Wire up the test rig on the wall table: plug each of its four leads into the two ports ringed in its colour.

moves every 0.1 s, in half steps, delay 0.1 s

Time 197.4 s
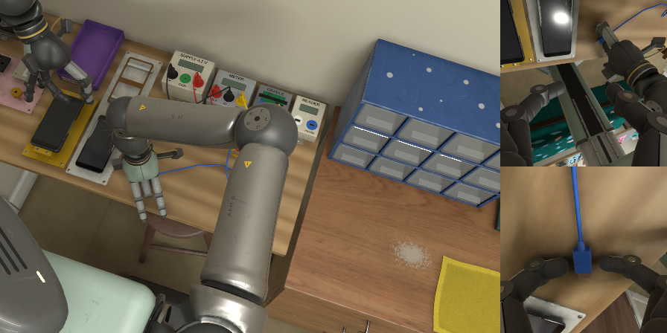C568 R455783357500600500527500404029t500476629i523602629m500523631r477602630e515674335 L423730383531587462587458475042t500533645i523398630m500474646r477398629e344645362

Rt500505500m500495500 Lt500496500m500502500r500500501
R501502499 Lt500489498i500502502m500514496r500505504
Rm500495500 Lt500499500i500500501m500498500r500501500
Rt500503500m500495500 Lt500500501r500498498
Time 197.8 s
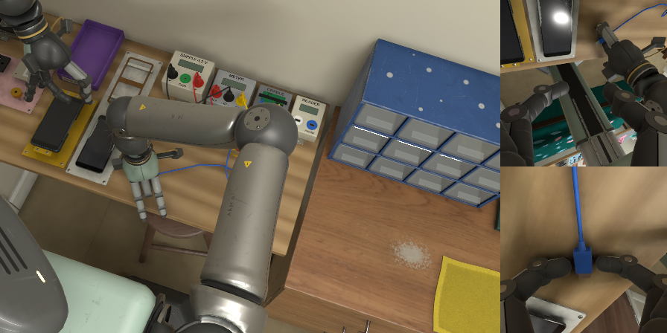C568 R455783357500600500527500404022t500479629i523602629m500519630r477599632e515674335 L423730383531587462587458475032t500529644i523398629m500479645r477399630e344645362

R502500496m500495500 Lt500502501r500496496
Rt500503500m500495500
Rt500503500m500495500 Lr500496496
Rt500502499i500499501m500495498r500503497 Lr500496496
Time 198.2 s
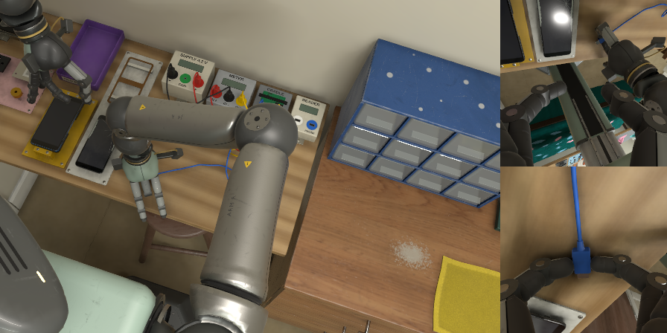C568 R455783357500600500527500404014t500482629i523602629m500513631r477599633e515674335 L423730383531587462587458475038t500529645i523398629m500473646r477402633e344645362

Rt500506496i500496504m500489493r500501500 Lr500496496
Rt500511493i500494505m500482488r500497502
Ri500494505m500483489r500495504
Rt500512494i500494505m500482489r500494505
Ri500494505r500493505 Lr500494494
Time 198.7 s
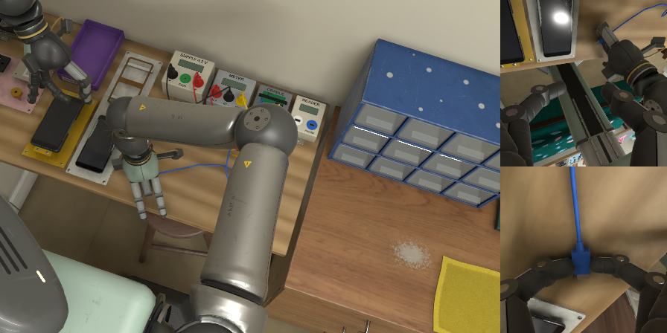C568 R455783357500600499527499404011t500483628i523600632m500512629r477596635e515674335 L423730383531587462587458475038t500529645i523398629m500473646r477402633e344645362

Ri500494505
R501498499i500494505 Lr500496496
R501494499t500511494i500494505m500481488r500496502 Lr500496496
R500488497i500492506r500496503
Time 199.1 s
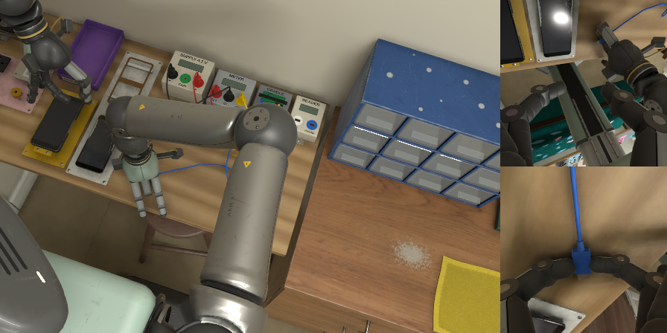C568 R455783357500600499527499404011t500483628i523599633m500512630r477589640e515674335 L423729383531587462587458475038t500529645i523398629m500473646r477401632e344645362

R500482497i500492506r500495503 Lr500496496
R500476497
R503464497501502501500i500496502r500501499
R503446497501504501500i500498501r500500499
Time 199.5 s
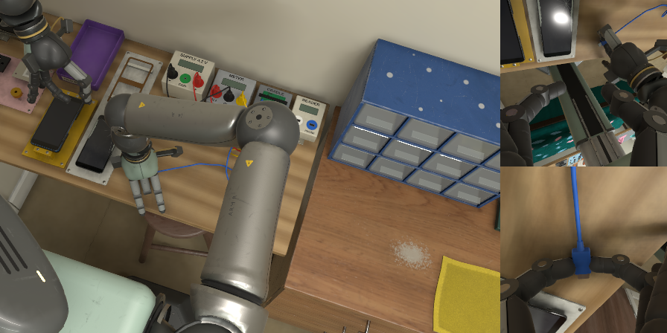C568 R455779357500600500527500404011t500483628i523591639m500512630r477584643e516672335 L423730383531587462587458475038t500529645i523398629m500473646r477402633e344645362

R504436499500518506500i500499501r500499500 Lr500496496
R507444499497546517500i500496502r500497502
R510458499496568525500i500496502r500495502e575506471
R514472500496578528500e582516465
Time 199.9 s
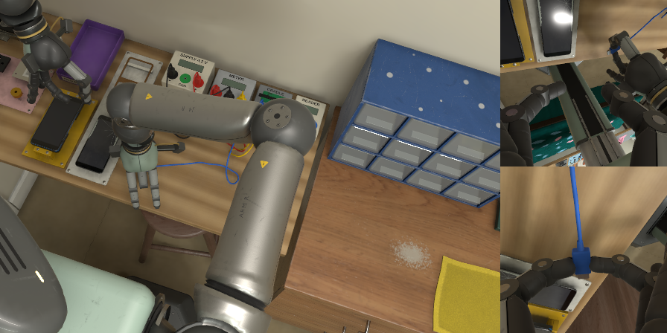C568 R455767357494600500510500400011t500483628i523588641m500512630r477583643e523667332 L423729383531587462587458475038t500529645i523398629m500473646r477402633e344645362

R514476500495580530500i500497502r500498501 Lr500496496
R513478499493580531500i500496502r500498501
R511478500490580531500
R511478500482576533500i500499500
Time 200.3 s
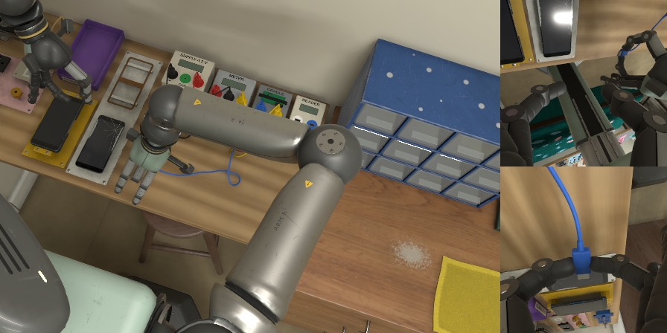C568 R457762358474596506453493412011t500483628i523583643m500512630r477579645e541672323 L423729383531587462587458475038t500529645i523398629m500473646r477402633e344645362

R511478500476574536500i500499500 Lr500496496
R511480500473572536500i500498501
R513480499472572537500e552538441
R513480499470572539500e550536437
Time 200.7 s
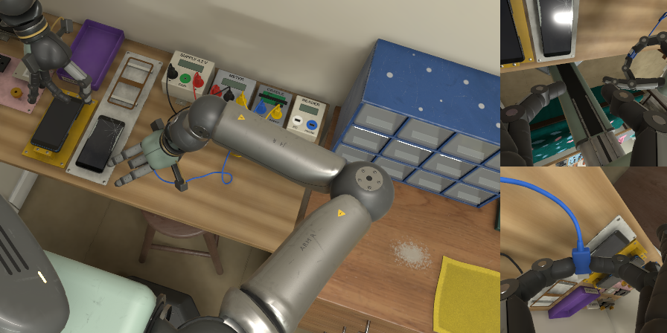C568 R459757358455589512419465454011t500483628i523580644m500512630r477578645e555681312 L423729383531587462587458475038t500529645i523398629m500473646r477403634e343645362

R511480500468568539500e543534441 Lr500496496
R511480500462564541500
R511478500456560544500 L506496497
R511480500455556545500 L517498492
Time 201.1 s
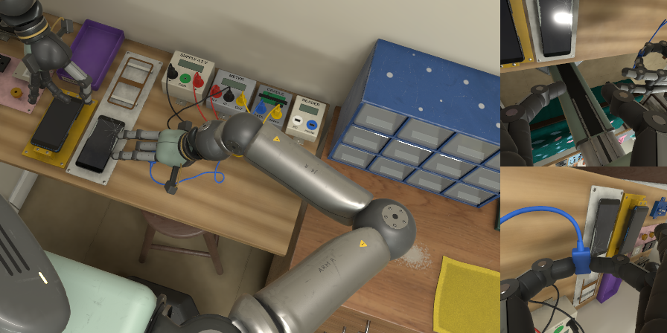C568 R461753359438577519424436510011t500483628i523579645m500512630r477577645e564689299 L423729383531587462587458475038t500529645i523398629m500473646r477403634e343645362

R510480502452554545500 L533500486r500496497
R511480500452554545500 L552500479
R510480499449552545500 L569498474
R510480499445546546500e510524458 L585500467r500496496
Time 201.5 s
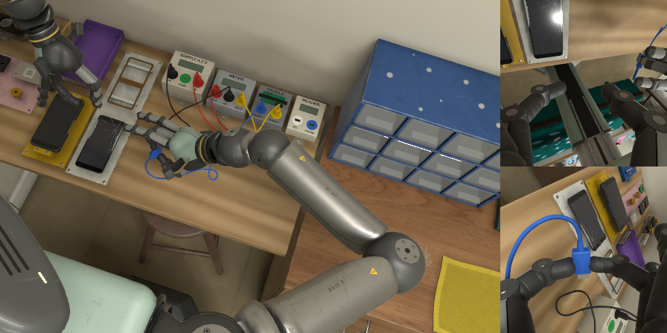C568 R463748360424561523462430560011t500483628i523579645m500512630r477577645e569696287 L430729380531587462587458474038t500529645i523398629m500473646r477402633e347645364

R510480502442538549500e505520468 L593500465
R510482502440534550500 L597500464r500496497
R508484500442532549500 L590500468r500498498
R507482499448530544500 L580498472r500497497
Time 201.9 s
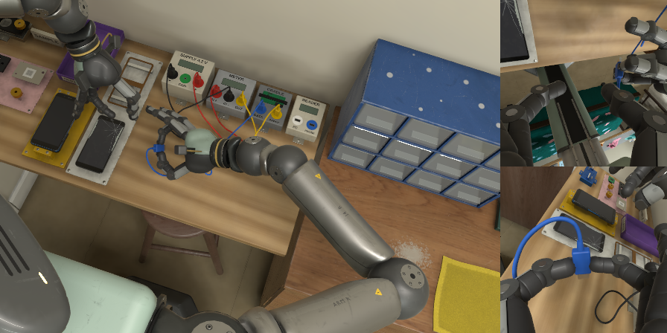C568 R465744360413542526507458591011t500483628i523579645m500512630r477577645e571702278 L450730373530588462587459474038t500529645i523398629m500473646r477400632e360646369

R506484500456524535500 L563498477
R501488499468516524500 L543498482
R499494499480510516500 L524498488
R499498499491506508500
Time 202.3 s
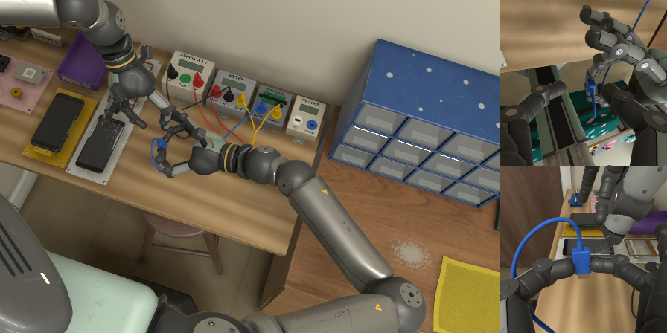C568 R467740360409528530530495595011t500483628i523579645m500512630r477577645e571707272 L465730368530587462587459475038t500529645i523398629m500473646r477398629e371647371

hold
hold
L499498499
hold
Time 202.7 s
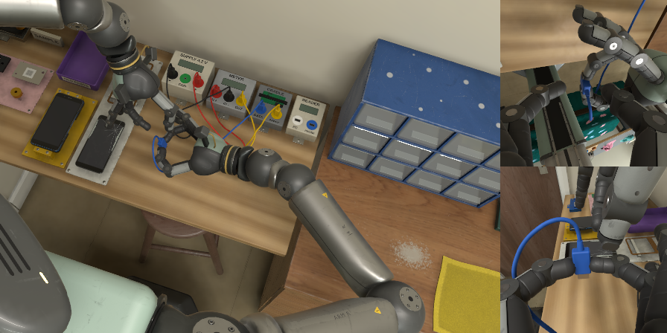C568 R467740360409525532533500594011t500483628i523579645m500512630r477577645e570708271 L466730368531587462587458475038t500529645i523398629m500473646r477397629e372647371

hold
R496498498 L496500498
R493498498
hold
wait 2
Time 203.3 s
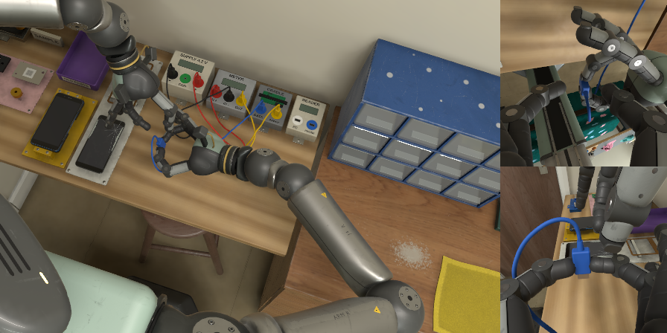C568 R466740360409525532533500594011t500483628i523579645m500512630r477577645e570708271 L466730368531587462587458475038t500529645i523398629m500473646r477397629e372647372

B500498500
B500491500
R500500497 L499498499 B499479500
B499466500
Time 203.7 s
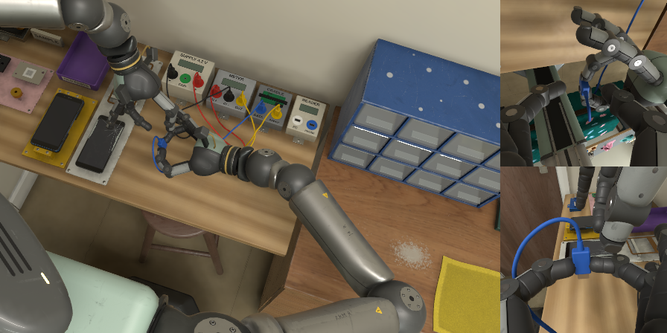C568 R467740360409526532533500594011t500483628i523579645m500512630r477577645e572708270 L467730368531587462587458475038t500529645i523398629m500473646r477397629e373647371

B500455500
B500447500
B499440500
B499437500
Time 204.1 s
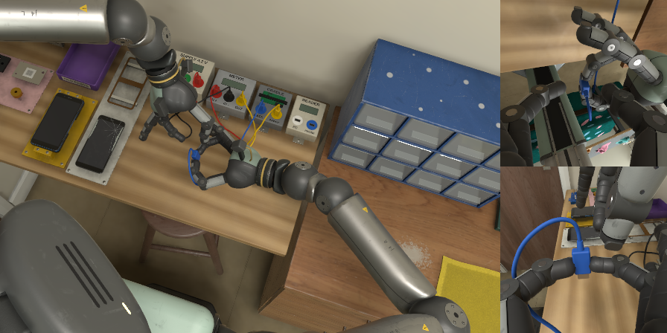C568 R488741353409526532533500594011t500483628i523579645m500512630r477577645e589708264 L488730360531587462587458475038t500529645i523398629m500473646r477397629e391647365

B499436500
B500438500
B500442500
B499450500
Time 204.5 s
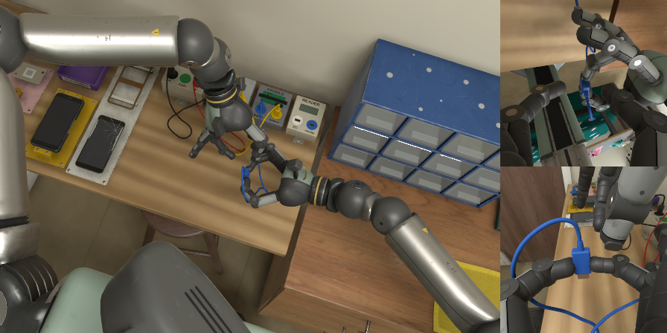C568 R514740343409525532533500594011t500483628i523579645m500512630r477577645e615708255 L514730351531587463587458475038t500529645i523398629m500473646r477397629e416647356

B499458500
B500469500
B500481500
B500493500
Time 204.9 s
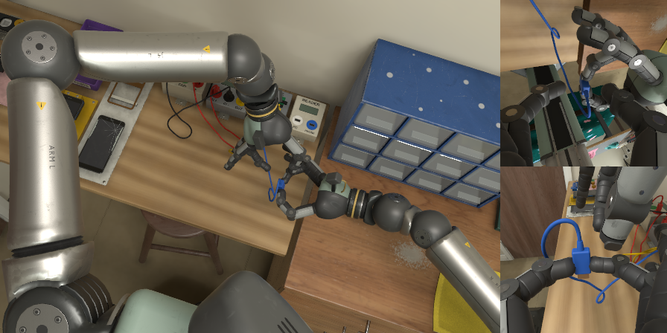C568 R530740338409525532533500594011t500483628i523579645m500512630r477577645e633708249 L530730345531588463587459475038t500529645i523398629m500473646r477397629e434647349

hold
hold
hold
hold
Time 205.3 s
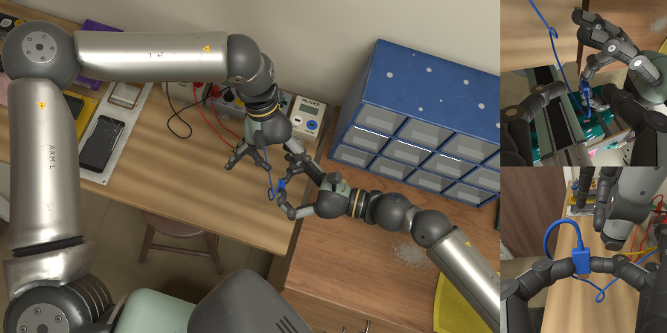C568 R529740338409526532533500594011t500483628i523579645m500512630r477577645e634708249 L529730346531587462587458475038t500529645i523398629m500473646r477397629e435647349

hold
hold
hold
hold
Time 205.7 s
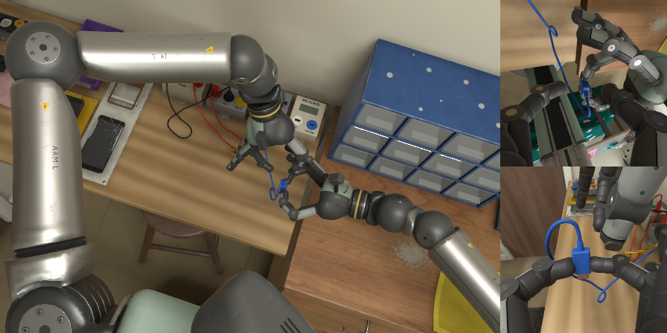C568 R530740338409525532533500594011t500483628i523579645m500512630r477577645e634708248 L530730345531587462587458475038t500529645i523398629m500473646r477397629e436647349

hold
hold
L502504487501498501500t500498500m500501500
L504510477t500495500m500504500
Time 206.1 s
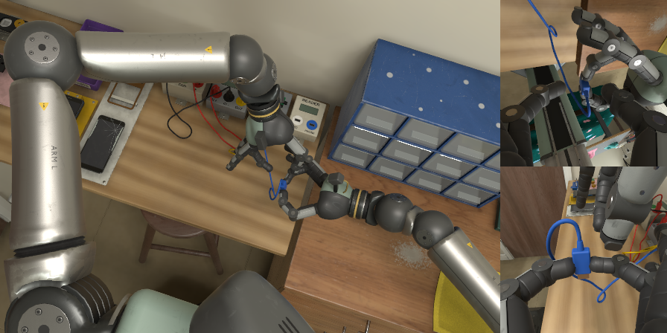C568 R530740338409525532533500594011t500483628i523579645m500512630r477577645e634708248 L530730345531587463587458475038t500529645i523398629m500473646r477397629e436647349

L504514472500498503500t500495500
L502516473t500495500m500504500
L501514477501500501500t500495500m500504500
L501510483t500495500m500504500
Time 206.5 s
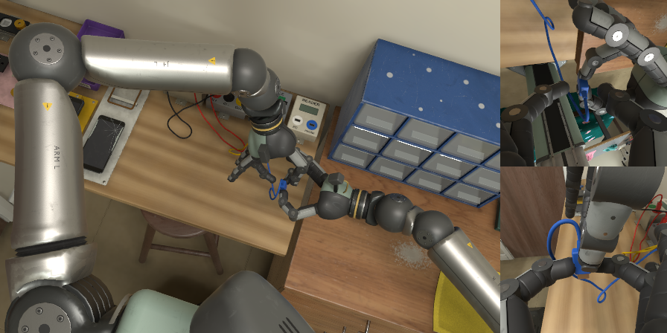C568 R530740338409525532533500594011t500483628i523579645m500512630r477577645e634708248 L531733340530588463588460476028t500523645i523398629m500477646r477397629e437649349

L499506490t500495500m500504500
L497502494t500495500m500504500
L497500497t500495500m500504500
Lt500495500m500504500
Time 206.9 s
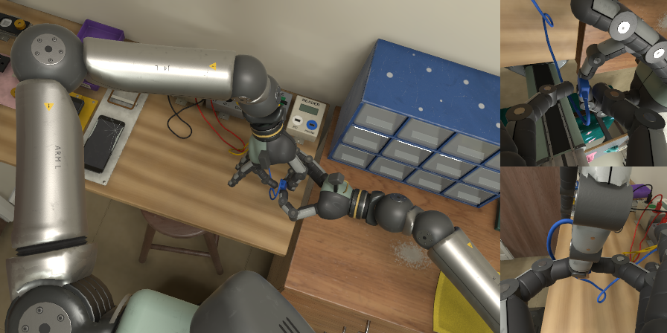C568 R530740338409525532533500594011t500483628i523579645m500512630r477577645e634708248 L531735338529588464588460475018t500518645i523398629m500482646r477397629e437650350

L500500497t500495500m500504500
L499500496t500495500m500504500
Lt500495500m500504500
Lt500499500m500504500
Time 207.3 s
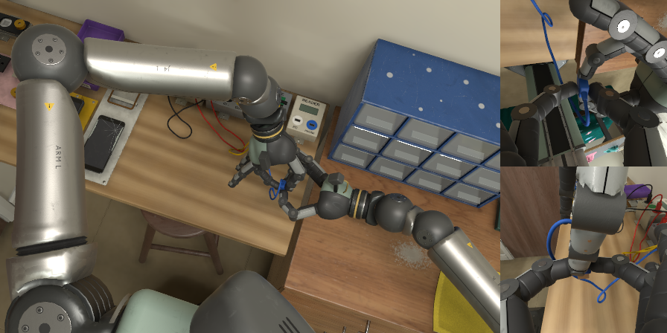C568 R530740338409525532533500594011t500483628i523579645m500512630r477577645e634708248 L531735338530588464588460476008t500513645i523398629m500487646r477397629e437650350

Lt500496498m500506498
Lt500486493i500504504m500521490r500505504
Rt500509496m500485492 Lt500477487i500506505m500533480r500506505
Rt500503499m500494498 Lt500474485i500506505m500536476r500506505
Rt500499500m500499500 L499498499i500506505r500506505
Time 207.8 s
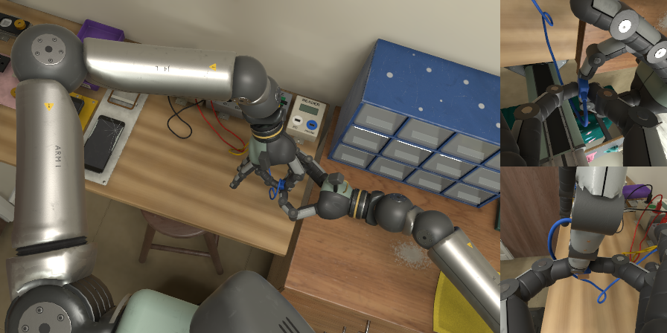C568 R530740338409525532533500594011t500483628i523579645m500512630r477577645e634708248 L531735338529588464589460476004t500511644i523402633m500489646r477402633e437650350

Rm500501500 Li500506505r500506505
Rt500499500 Lt500476487i500507505r500507505
Rt500499500m500501499 Lr500507504
Rt500497500m500502499 Lr500507504
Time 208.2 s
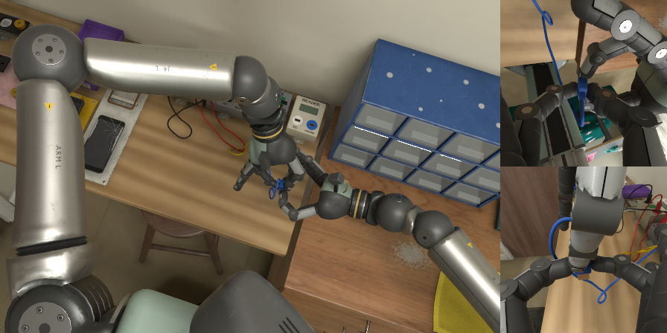C568 R530740338409526532533500594015t500482628i523579645m500514631r477577645e634708248 L531735338529588464589460476003t500510644i523409639m500489646r477409638e437650350

Rt500493500i500508496m500508499r500508496 Lt500477487i500504502m500536476r500507504
R499498499t500492501i500514492m500509500r500514492 Li500504503r500507504
Rt500496501i500514492m500506501r500514492 Li500505503r500506503
Ri500512492r500513491
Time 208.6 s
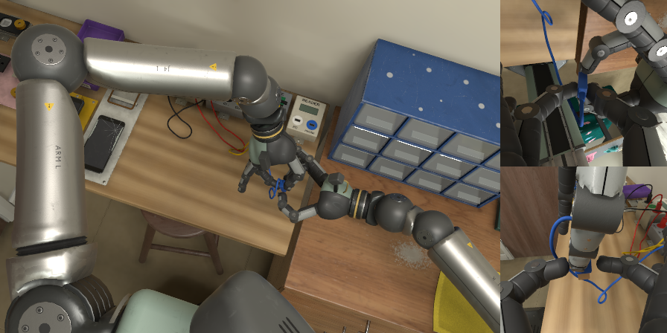C568 R530740338409525532533500594028t500476629i523588640m500522630r477587641e634708248 L531735338530588464588460476003t500510644i523413641m500489646r477418643e437650350

Ri500509493r500512492 Li500500499r500503501
R500498497t500501500r500509493 Li500500499r500503501
R513496493i500504497r500506495 Li500502501
R527494488i500507494 Li500505503
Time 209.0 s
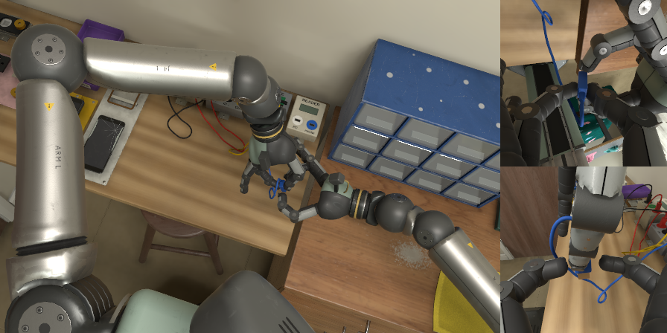C568 R530740338409525532533500594029t500475629i523597634m500523631r477600631e634708248 L531735338530588464588460476003t500510644i523416642m500489646r477422645e437650350

R537494484i500504497r500502498
R543492482501500499500i500503497
R549488485509496489500
R550484489518492478500 L499498501500498500500
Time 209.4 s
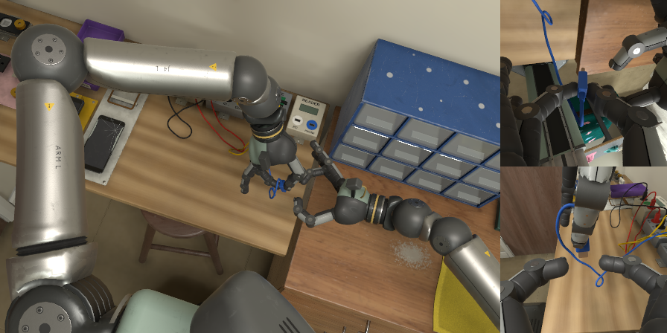C568 R540739335409526532533499594029t500476629i523602630m500523631r477602629e637704242 L531735338530588464588460476003t500510644i523421645m500489646r477422645e437650350

R537480498525488465500 L504500510500492503500
R521480508531486457500 L509504522498484507500
R514480512536484453500 L518506540497472511500
R512482510536484453500 L526508555497462514500
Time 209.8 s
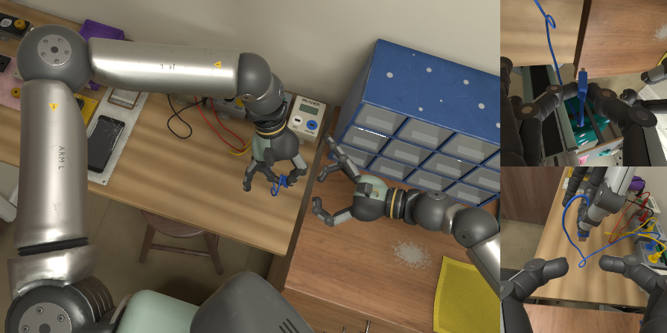C568 R547736335416544531520472594029t500476629i523603629m500523631r477602629e640696242 L533736342529589465592463484003t500510644i523421645m500489646r477422645e439650350

R512482510536486453500 L533510568497452517500
R512482507536486453500e504466519 L537512575494446520500
R512482507534484454500 L540512578494444520500
R512482510533482453500 L541512579495444518500
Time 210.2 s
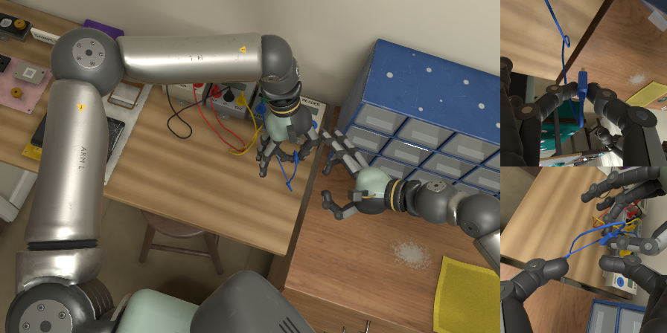C568 R551733338431562537495444583029t500476629i523603629m500523631r477602629e641689246 L541738358529592472595476521003t500510644i523421645m500489646r477422645e449653351

R512482510527478453500 L538512579497444517500
R514482512521472453500 L538512579497442514500
R511482512516468452500 L540510581497440514500
R511482512514468451500 L538514579497440514500
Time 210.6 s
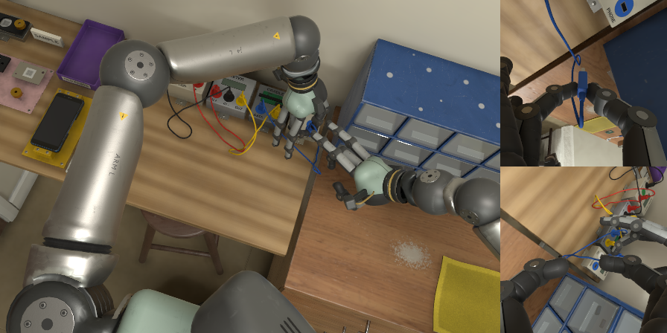C568 R555730340448576539459438566029t500476629i523603629m500523631r477602629e640683253 L550741375528594480579489560003t500510644i523421645m500489646r477422645e465656350

R511482512514468451500 L532526566498442513500
R511482509513468449500e474450563 L524540549498444513500
R508482509513468449500e474430554 L512550530498450510500
R508482509513468452500e473414542 L504554513500460506500
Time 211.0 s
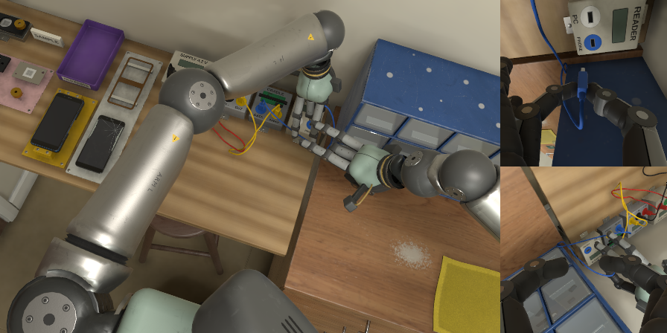C568 R559726343469587537424453546029t500476629i523603629m500523631r477602629e635674266 L557748389525596488548499588003t500510644i523421645m500489646r477423645e485664343

R510484510512466451500e466404537 L498548504500474503500
R510486510507466452500e459402535 L497534500501488501500
R511492512504470458500e455412531 L494518497
R511496509500474465500e455428528 Lt500477488i500499499m500537475
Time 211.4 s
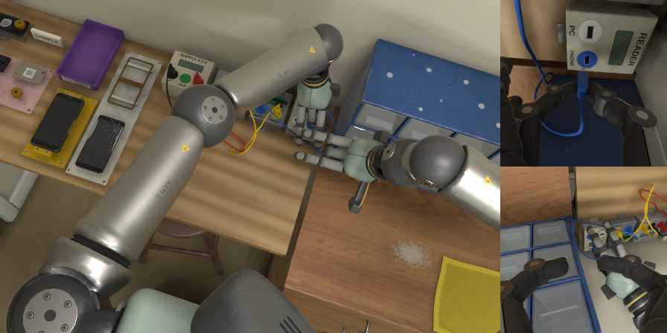C568 R562724346491592539404482521029t500476629i523603629m500523631r477602629e628654274 L558758391524597492533500594003t500510644i523421645m500489646r477423645e490672341

R508498506498480474500e462450521
R504498504499486482500e474470516
Li500502500
R499498499500498497500
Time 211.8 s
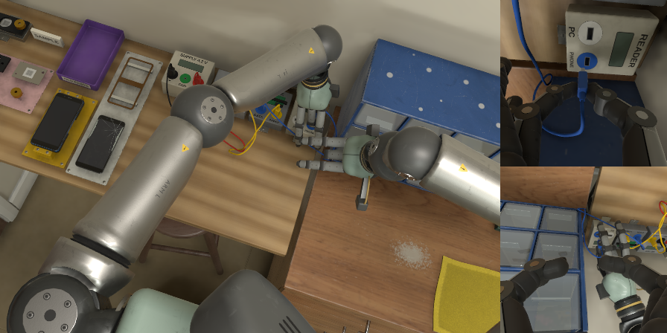C568 R565724347503593538400500507029t500476629i523603629m500523631r477602629e621641278 L558758391524597492533500594003t500510644i523420644m500489646r477423645e489673341

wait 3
R496498498
hold
R494498500 L495498494
R496498498
L493498496
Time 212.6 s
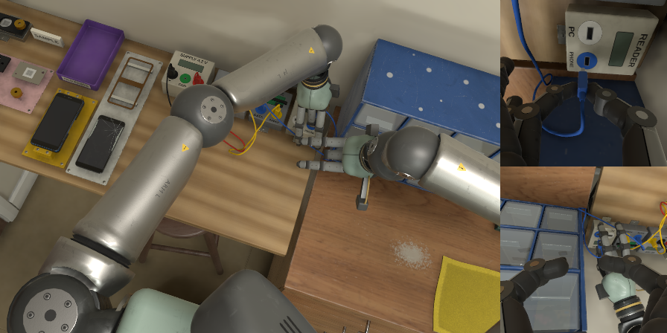C568 R565724347503593538400500507029t500476629i523603629m500523631r477602629e620641279 L558758391524597492533500594003t500510644i523423645m500489646r477423645e489672342

hold
hold
L496508501503500503500
L494516505504498504500
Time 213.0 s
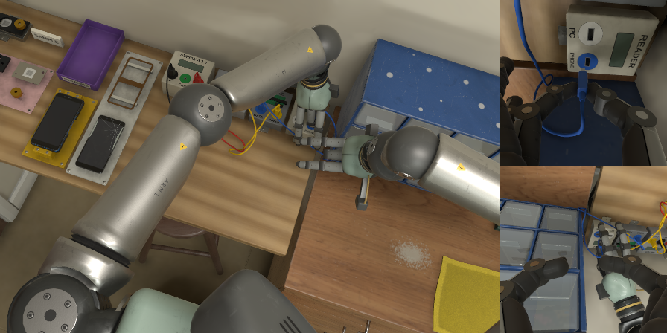C568 R565724347503593538400500507029t500476629i523603629m500523631r477602629e621641279 L557758390524597492533500594003t500510644i523423645m500489646r477423645e489672342

L496516501
L494510500503500500500
R496498498 L496506496
L497506494
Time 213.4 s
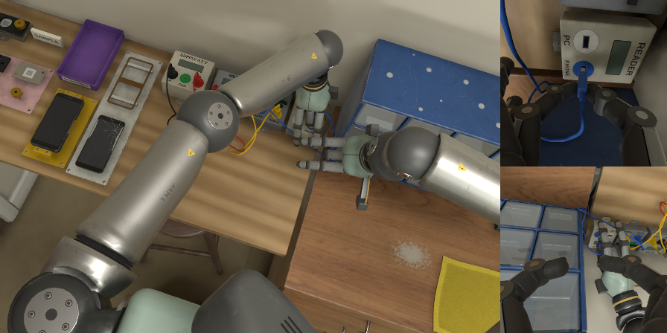C568 R565724347503593538400500507029t500476629i523603629m500523631r477602629e621641279 L557762392522597494533498595003t500510644i523423645m500489646r477423645e491675340

hold
hold
hold
L499500496
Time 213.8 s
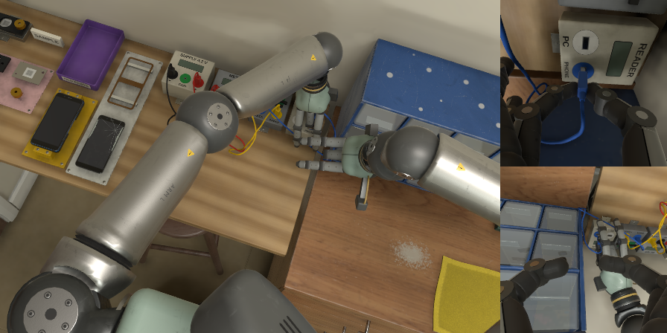C568 R564724347503593538400500507029t500476629i523603629m500523631r477602629e620641279 L558763392522597494533498594003t500510644i523423645m500489646r477423645e491675340

L500504494
L502504493
L500504494
L496506496
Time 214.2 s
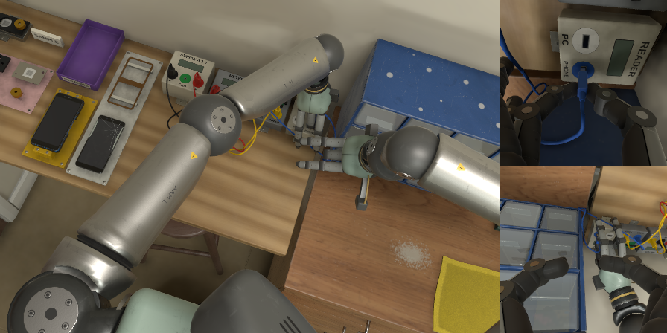C568 R564724347503593538400500507029t500476629i523603629m500523631r477602629e620641279 L558763392522597494533498594003t500510644i523423645m500489646r477423645e493676339

L493508496
L493510496
L493512496
L493512496
